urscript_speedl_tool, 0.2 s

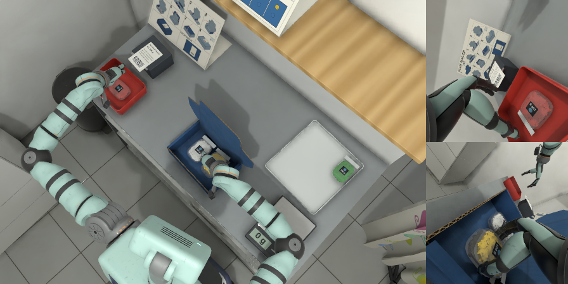R -50 1471 404, 15 98 15, -68 -1 74, 60, tips 13 2 105, 18 74 105, 3 75 105. L -409 1389 717, -25 93 28, -69 3 -72, 76, tips 13 5 104, 18 -83 105, 3 -84 105. Base. Camera 1511, -3 95 32, 100 3 0

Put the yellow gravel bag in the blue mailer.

speedl(in_tool([-0.003, 0.000, 0.000, 0.00, 0.00, 0.00]), a=5) # right
rq_move(112) # right
set_thumb([0.000, 0.000, 0.000]) # right
set_index([0.000, 0.000, 0.000]) # right
set_middle([0.000, 0.000, 0.000]) # right
speedl(in_tool([0.000, 0.000, 0.000, 0.00, 0.00, 0.00]), a=5) # left
rq_move(14) # left
set_thumb([0.000, 0.000, 0.000]) # left
set_index([0.000, 0.000, 0.000]) # left
set_middle([0.000, 0.000, 0.000]) # left
set_base([0.000, 0.000, 0.00])
